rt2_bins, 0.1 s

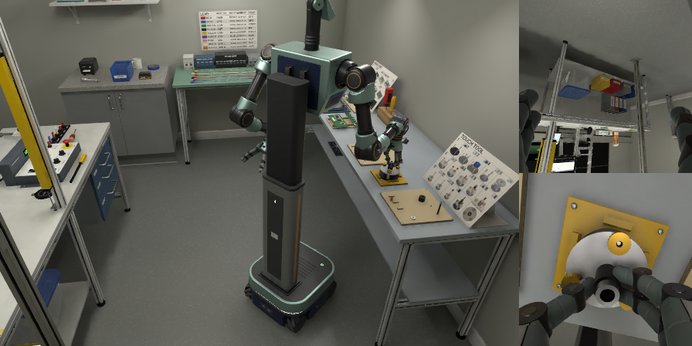R 406 -309 942, 1 0 -100, -36 -93 0, 16, tips 0 -17 145, 12 15 147, -12 16 146. L -27 298 882, -76 10 -65, -14 -99 0, 126, tips 0 75 145, 12 -74 147, -12 -74 147. Base. Camera -1295 -959 1964, 61 58 -54, 68 -73 -1

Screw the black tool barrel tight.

0 128 128 128 128 129 86 253 128 121 131 128 133 130 128 133 130 128 128 128 128 128 128 0 128 128 128 128 128 128 128 128 128 128 128 128
